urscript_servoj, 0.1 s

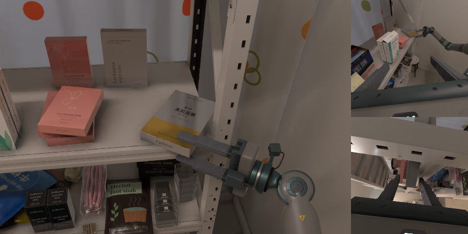R joints 17 52 12 95 -55 63 -146, 629 -414 17, 57 82 0, 0 0 -100, 58. L joints 75 51 -17 111 -64 88 8, 516 221 235, 26 -84 -47, -90 -39 20, 128. Torso joints 860. Camera 99 -300 564, 75 -13 -64, -14 -99 4
servoj([0.3026, 0.9143, 0.2043, 1.6654, -0.9683, 1.0972, -2.5502]) # right
rq_move(140) # right
servoj([1.3003, 0.8926, -0.2901, 1.9356, -1.1169, 1.5440, 0.1478]) # left
rq_move(0) # left
set_torso([0.860])

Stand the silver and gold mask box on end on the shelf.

servoj([0.3036, 0.9148, 0.2034, 1.6645, -0.9686, 1.0974, -2.5492]) # right
rq_move(143) # right
